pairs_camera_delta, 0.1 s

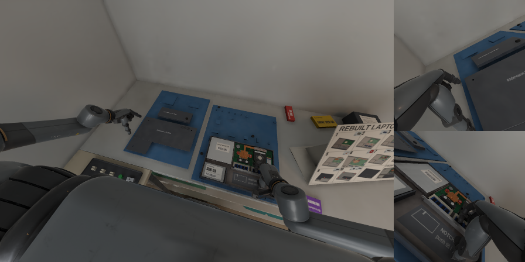R 278 208 599, 1 50 86, 19 -85 49, 18, tips 17 23 108, 26 70 109, 6 44 75, -13 40 67. L -356 -42 741, 19 55 81, -17 83 -53, 71, tips 17 13 122, 29 -104 124, 6 -44 75, -13 -40 67. Base. Head 15 57. Camera 642, 0 -55 -84

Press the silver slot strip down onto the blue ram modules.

R: position x=-1 y=+3 z=-1 grip=+1 thumb thumb_x=+0 thumb_y=+0 thumb_z=+0 index index_x=+0 index_y=+0 index_z=+0 middle middle_x=+0 middle_y=+0 middle_z=+0 ring ring_x=+0 ring_y=+0 ring_z=+0 | L: grip=-1 thumb thumb_x=+0 thumb_y=+0 thumb_z=+0 index index_x=+0 index_y=-2 index_z=+0 middle middle_x=+0 middle_y=+0 middle_z=+0 ring ring_x=+0 ring_y=+0 ring_z=+0 | base forward=+0 left=+0 turn_left=+0.0 | head pan=+0.2 tilt=+0.0
